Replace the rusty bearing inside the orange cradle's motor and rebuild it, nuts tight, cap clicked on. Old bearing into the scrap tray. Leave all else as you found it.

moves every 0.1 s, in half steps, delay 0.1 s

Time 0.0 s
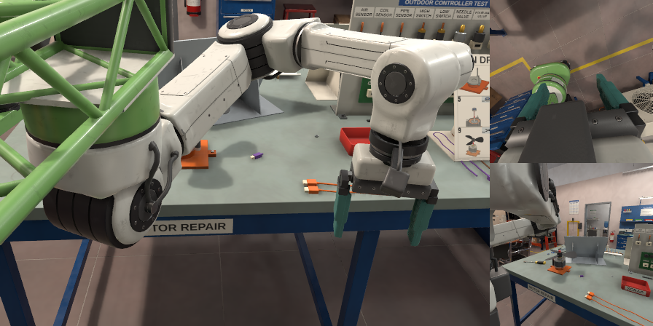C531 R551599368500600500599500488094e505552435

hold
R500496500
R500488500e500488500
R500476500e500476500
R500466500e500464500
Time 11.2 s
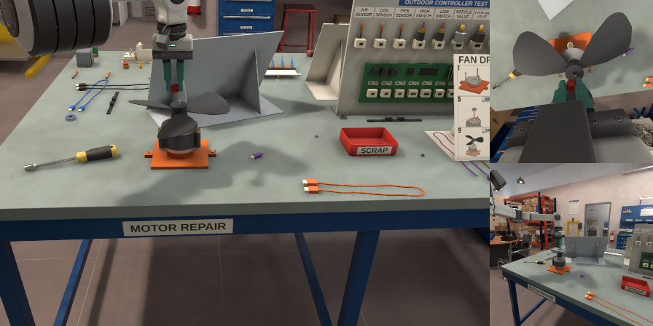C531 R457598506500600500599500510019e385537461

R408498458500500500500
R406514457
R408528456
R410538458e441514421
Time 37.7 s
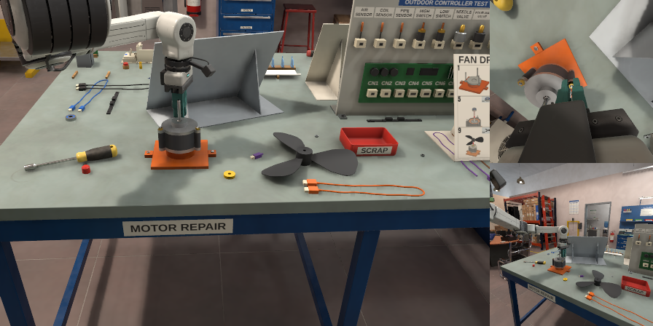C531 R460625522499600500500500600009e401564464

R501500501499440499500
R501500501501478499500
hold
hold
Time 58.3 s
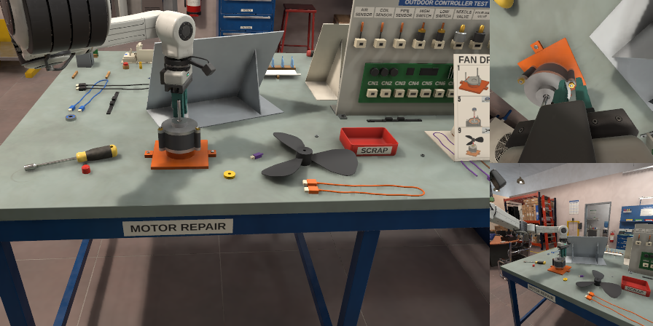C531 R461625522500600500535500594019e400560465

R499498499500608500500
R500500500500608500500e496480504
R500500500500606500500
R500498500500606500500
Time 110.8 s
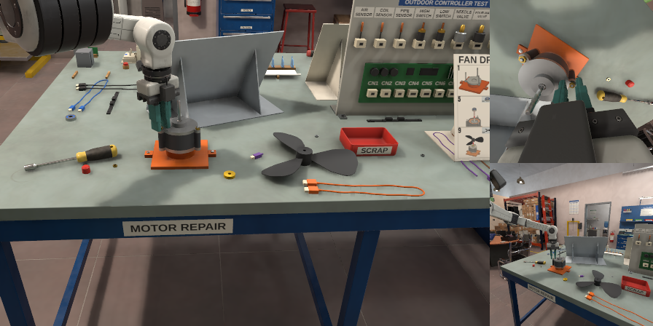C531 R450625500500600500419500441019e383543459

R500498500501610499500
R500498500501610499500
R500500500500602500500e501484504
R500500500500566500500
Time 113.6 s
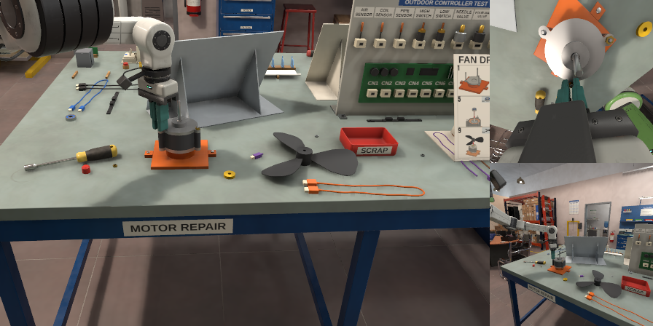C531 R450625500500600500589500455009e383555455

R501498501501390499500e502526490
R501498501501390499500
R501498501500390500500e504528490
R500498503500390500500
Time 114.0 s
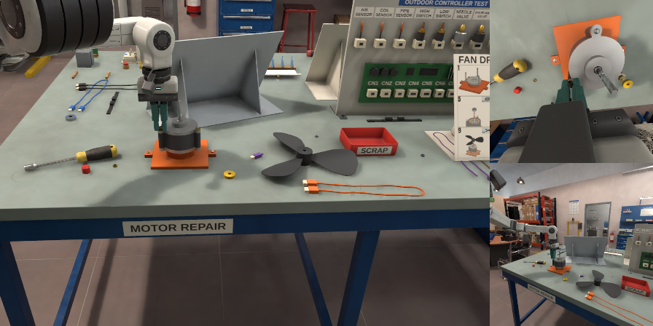C531 R450625500500600500594500533009e383561453

R500498503501390499500e506530489
R500498503501388499500
R500498503501388499500e507530487
R500498503500390500500
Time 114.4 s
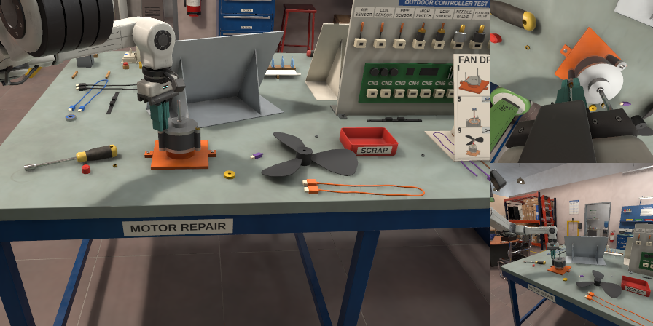C531 R451625500500600500541500591009e385567450

R500498503500398500510
R499498501500434500500
Re500504497
hold
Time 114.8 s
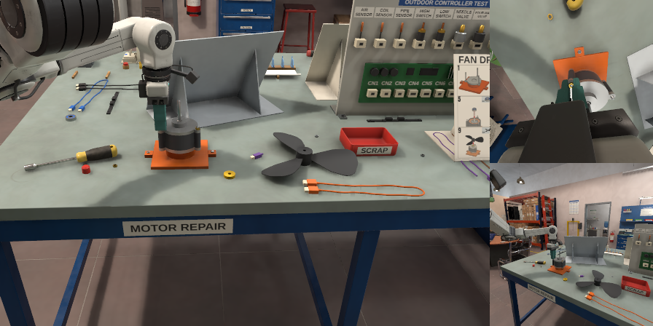C531 R451625500500600499483501599012e387572448

hold
R501500499500500500500
R501500499500506500500
R501500499500544500500
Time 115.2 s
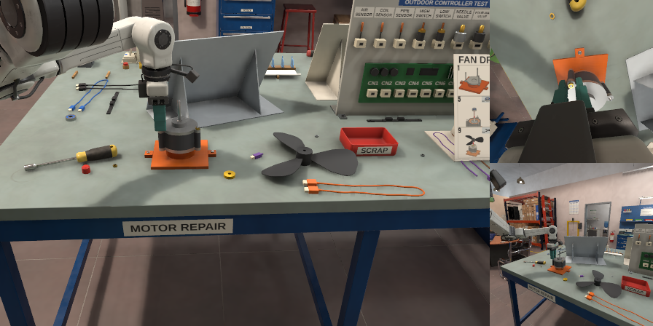C531 R450625500500600500484500599019e386572448

R500500500501586499500e488470511
R500498500503606500500
R500498500500610500500
R501498499500610500500e493466513
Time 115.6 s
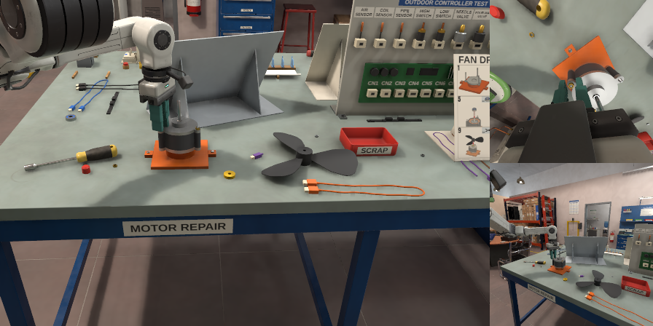C531 R451624500500600500552500586019e384566451

R500500500500610500500
R499498499500610500500
R500500500500610500500e495468513
R500500500500610500500
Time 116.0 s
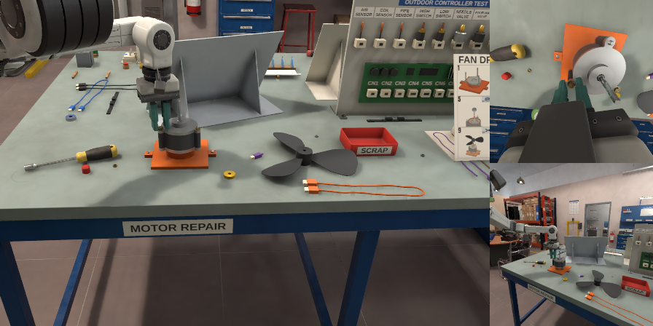C531 R450625500500600500595500532019e383561452

R500500500500610500500
R501498499500610500500e497472508
R500498500501610499500
R499498499500610500500
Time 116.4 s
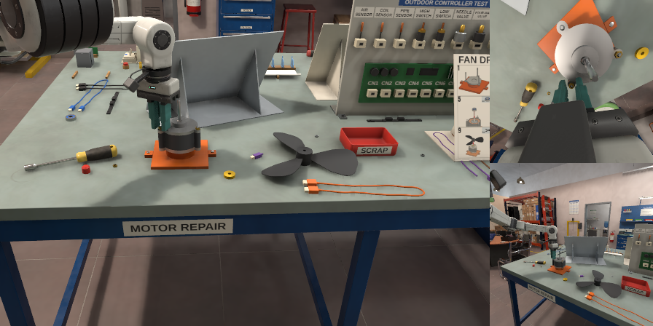C531 R451624500500600500584500445019e383553455

R499500499501610501500e500476508
R501500499500610500500
R501498501500610500500e500476508
R500500500500610500500
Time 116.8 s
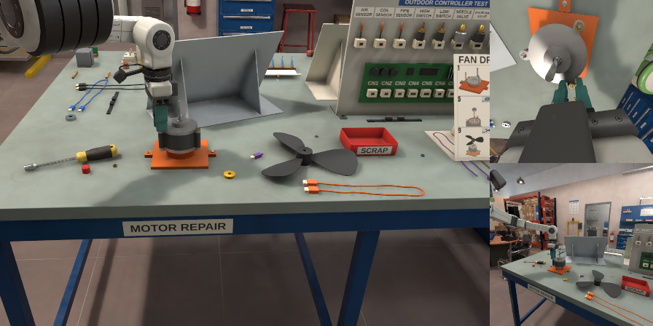C531 R451625500500600500518500402019e383549457

R500498500501610499500e500478506
R499500499500610500500
R500498500500610500500
R500500500500610500500e504484507
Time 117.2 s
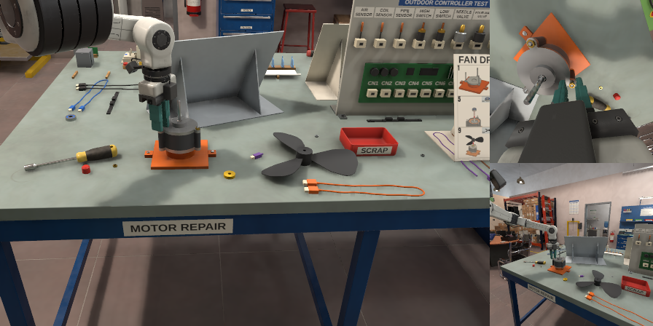C531 R451625500500600500442500419019e383545458

R500500500501610499500
R500498500501610499500e503482506
R500498500500610500500
R500500500500610500500
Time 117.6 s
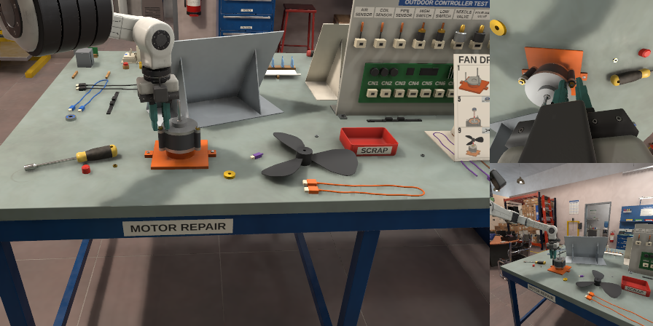C531 R451624501500600500401500486019e383541459

R500500500500602500500e501486504
R500498500500566500500
R501498499500526500500
hold
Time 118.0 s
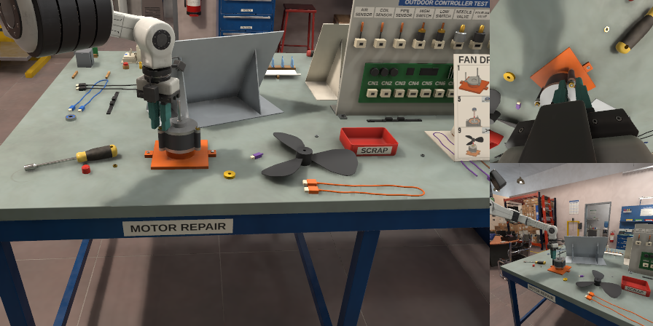C531 R451624500500600500406500535019e384539460

hold
R500500500501498499481
hold
R499500499500500500500
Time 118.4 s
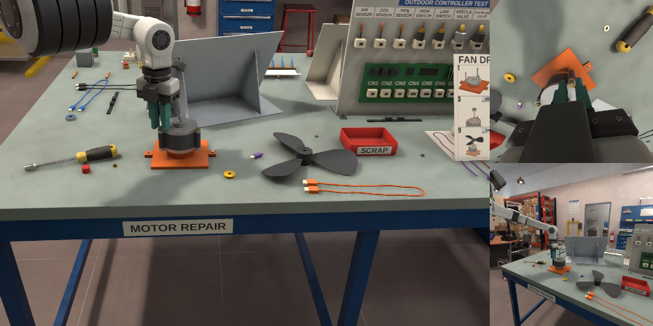C531 R451625501500600500406500534019e384539460

R500500500500492500500
R500500500500456500500
R500500500500416500500e501510499
R500500500500394500500
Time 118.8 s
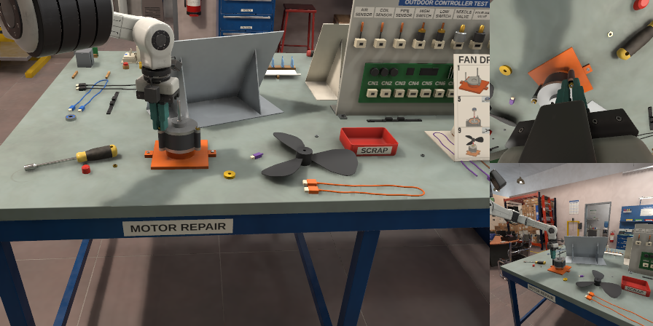C531 R450625500500600500400500504009e383541459

R500500500500390500500e500512497
R500500500500390500500
R500500500499390499500e499514496
R500500500499390499500
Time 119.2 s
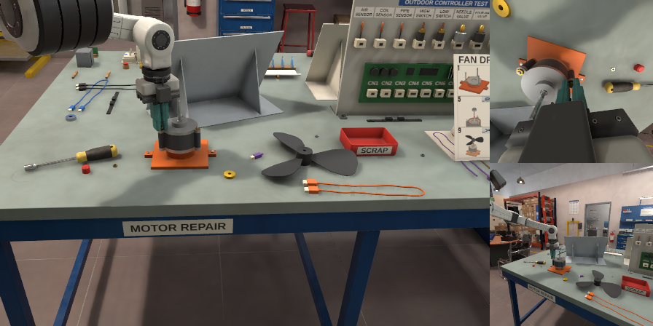C531 R450625500500600500428500431009e383543458

R500500500500390500500
R501500501500390500500e497516494
R501500501500390500500
R501500501499390499500
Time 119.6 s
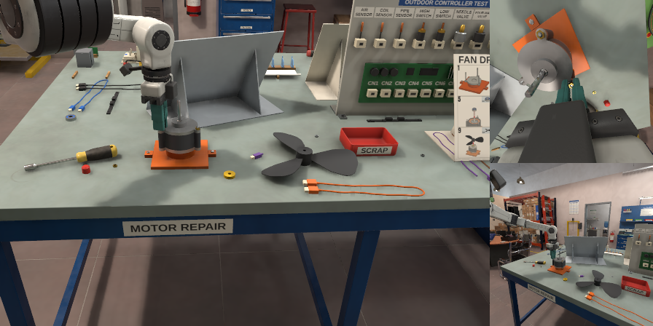C531 R450625500500600500500500400009e383547457

R501500501499390499500e499520493
R501500501500390500500
R501500501500390500500
R501500501500390500500e500524492
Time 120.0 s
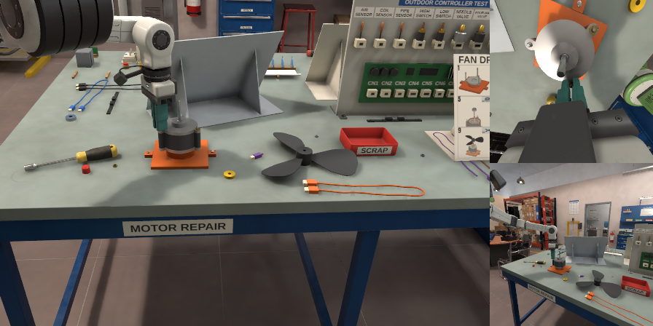C531 R450624500500600500572500431009e382552455

R501500501500390500500
R501500501500390500500e500522492
R501500501501390499500
R501500501501390499500
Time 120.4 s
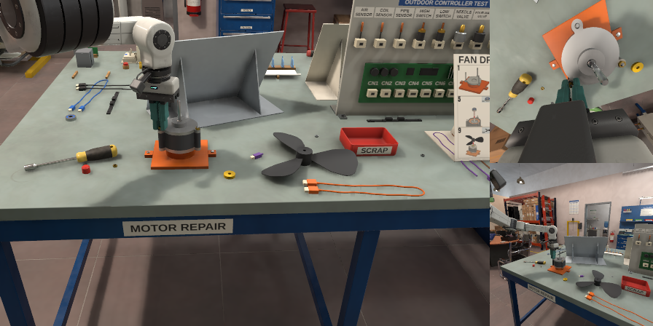C531 R450624500500600500600500504009e383557454

R500500503500390500500e504528490
R500498503500390500500
R500498503500390500500e504528490
R500498503501390499500
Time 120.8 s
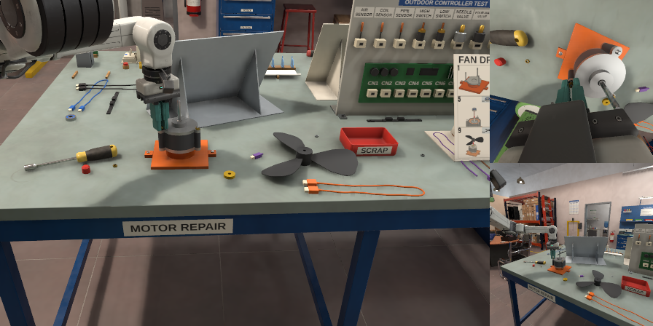C531 R451624500500600500567500575009e384563452

R500498503501390499500e507532487
R500498503500390500500
R500498503500398500510e509530489
R499498501500434500500
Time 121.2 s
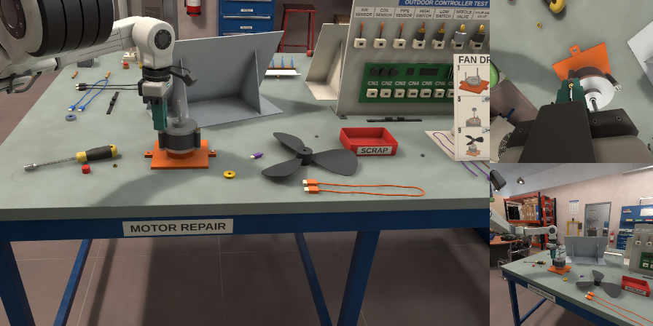C531 R451624500500600500494500600009e386570449

hold
hold
R500500500
hold
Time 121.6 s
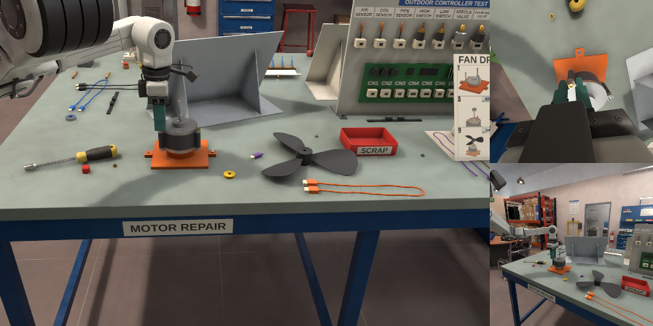C531 R450624501500600500483500599019e386571449

R501500499500506500500
R500498500500544500500
R500498500501586499500e490470510
R500500500501606499500
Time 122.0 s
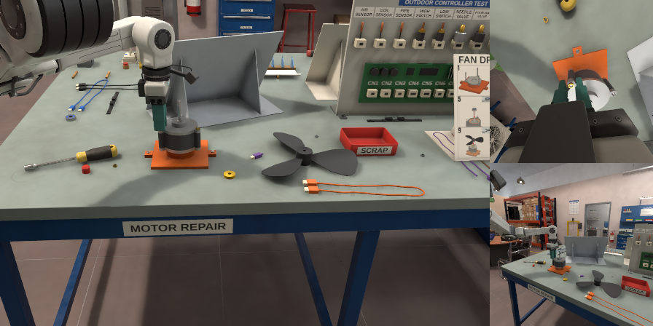C531 R450624501500600500515500599019e385568450

R500500500501610501500e490464513
R501500499500610500500
R501498499500610500500e493466513
R500498500500610500500
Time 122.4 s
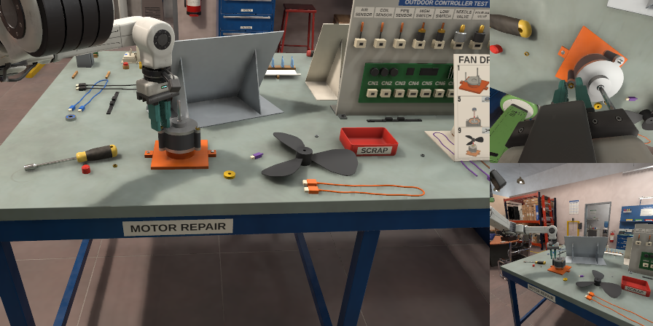C531 R450624500500600500575500566019e384563452

R500498500500610500500
R500500500500610500500e496470510
R500500500500610500500
R499500499500610500500
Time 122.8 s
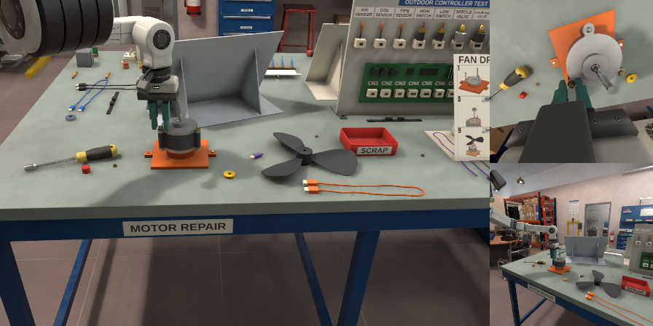C531 R450624501500600500598500482019e383555454

R500500497500610500500e500476508
R500498500501610499500
R500498500501610499500e500472508
R500500500500610500500
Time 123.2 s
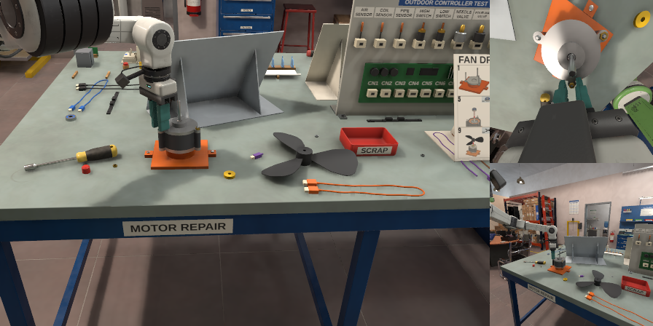C531 R450624500501600500555500416019e382550456

R500498500501610501500
R501500499500610500500e501480507
R500498500500610500500
R500500500500610500500
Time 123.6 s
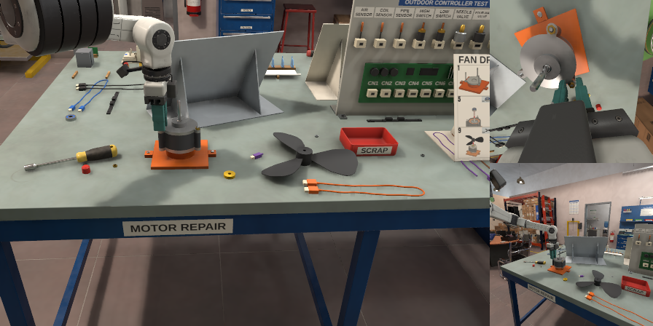C531 R451624500500600500478500403019e383546458

R500498500501610499500e500478506
R499500499501610499500
R500500500501610499500
R501498499500610500500
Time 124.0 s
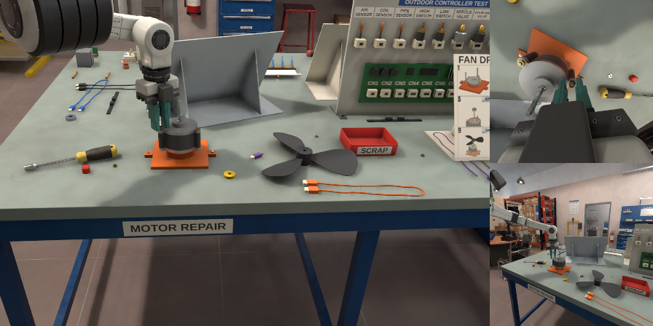C531 R450624500500600500420500440019e383543458

R500498500501610501500e504482507
R500500500501610501500
R500500500500604500500
R501500499500566500500e503494503
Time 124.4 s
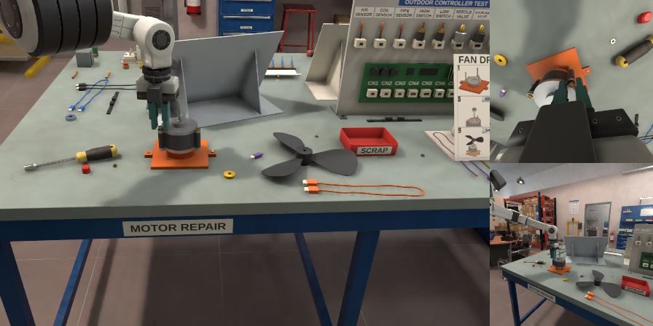C531 R451624501500600500403500525019e384540460

hold
hold
R499498499499500499500
hold
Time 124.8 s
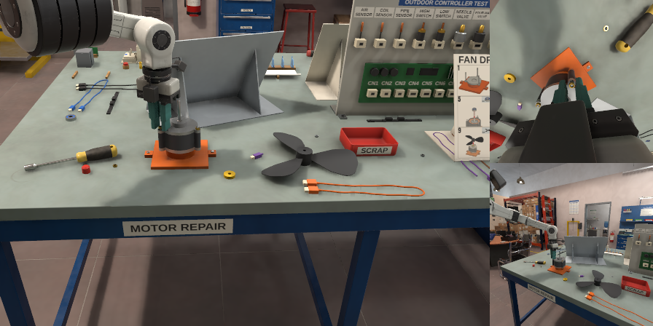C531 R451624500500600500406500535019e384539460

hold
R501502501500500500481
hold
hold
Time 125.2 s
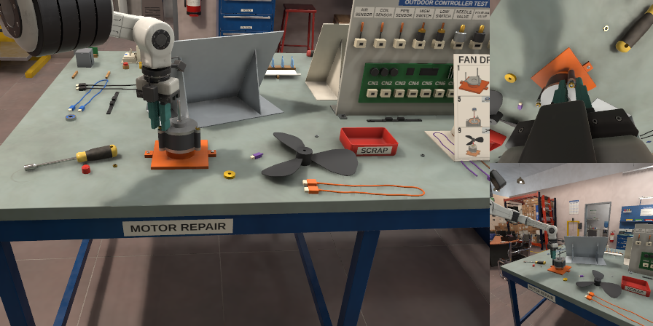C531 R451625501500600500406500535017e384540460

R500498500501492501500
R500498500500454500500
R500498500500414500500e497506497
R500498500500394500500
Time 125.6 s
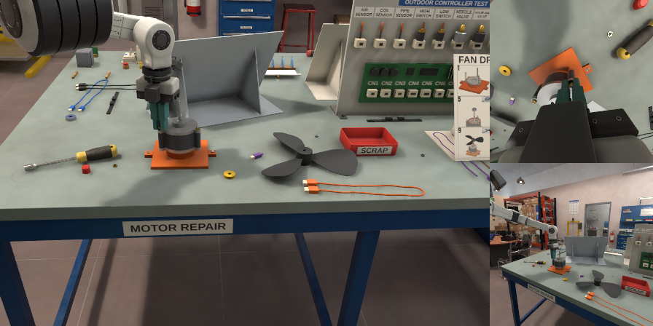C531 R450625501500600500400500504009e383541459

R501498499500392500500e500512497
R501498499500390500500
R501498499500390500500e500512497
R501498499500390500500
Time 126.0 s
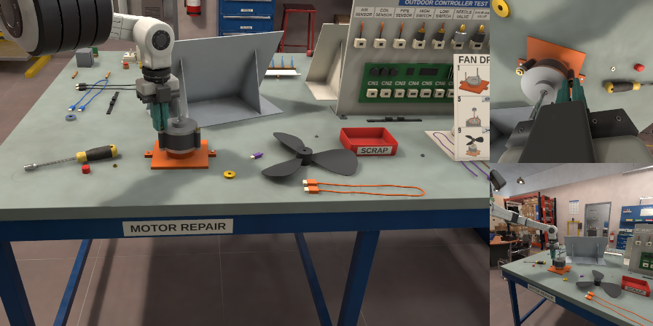C531 R450625501500600500428500431009e383543458

R503498500499390499500e499514496
R503498500499390499500
R503498500500390500500
R503498500501390499500e499520493
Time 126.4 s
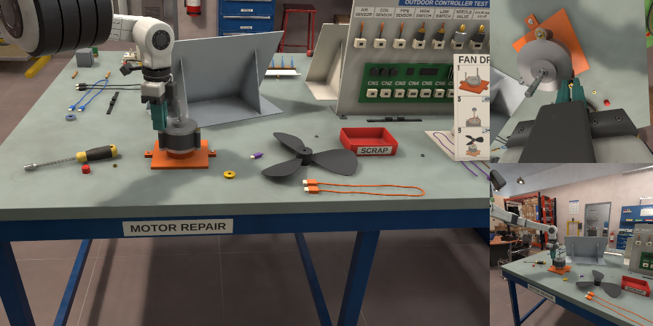C531 R450625500499600500500500400009e383547457

R503498500501390499500
R503498503501390499500e500518494
R503498503500390497500
R503498503500390497500
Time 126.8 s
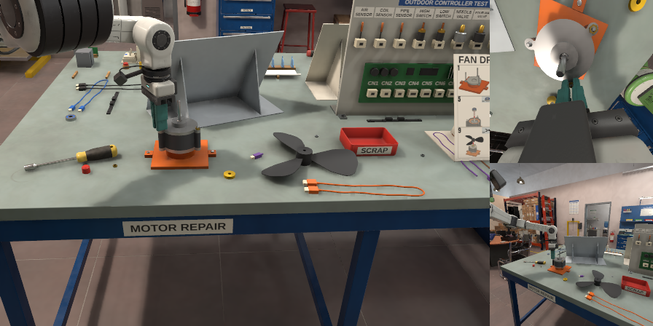C531 R450625500499600500564500424009e382550456

R503498503501390499500e502522493
R503498503500390500500
R503498503500390500500
R501498504501390499500e502526490
